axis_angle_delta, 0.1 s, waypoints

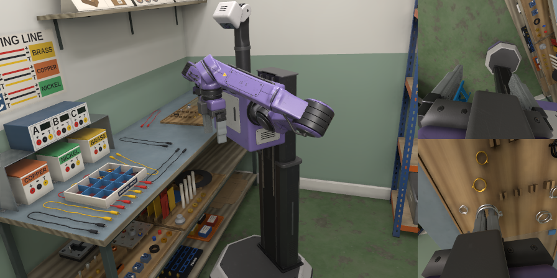R -78 -824 66, 0 -1 -100, 64 -77 1, 6. L 317 280 302, 0 0 -100, 0 -100 0, 94. Base. Camera 735 1261 714, -35 -86 -37, -91 40 -8

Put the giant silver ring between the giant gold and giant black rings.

right position: 5.1 3.5 2.5; rotation: 0.04 0.00 -1.00 6.8; gripper: 0.9
left position: 0.0 0.1 0.0; rotation: -0.89 0.46 -0.01 0.1
base: 0.0 0.0 0.0
